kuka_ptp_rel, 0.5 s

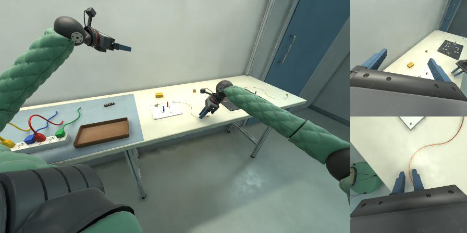R joints 76 7 -78 81 94 -78 -45, 759 278 20, -20 42 -88, 91 42 0, 20. L joints -45 72 81 125 71 -57 -169, 582 677 396, 95 6 -31, -1 -98 -22, 110. Torso joints 565. Camera 132 56 497, 67 44 -60, 55 -83 0

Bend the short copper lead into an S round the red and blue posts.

R: PTP_REL {A1 -0.77, A2 -0.02, A3 -0.36, A4 -0.09, A5 -0.75, A6 0.66, A7 0.22}
L: PTP_REL {A1 -0.02, A2 0.03, A3 -0.04, A4 -0.05, A5 -0.01, A6 0.04, A7 0.00}
